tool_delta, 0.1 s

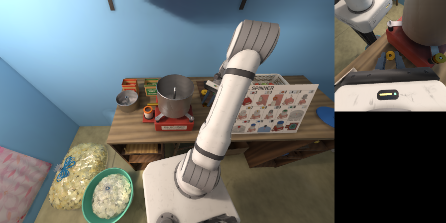R 230 542 473, -47 70 -55, -76 0 65, 25. Base. Camera 689, 0 80 60, 100 0 0

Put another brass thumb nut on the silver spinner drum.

R530497518486500513495
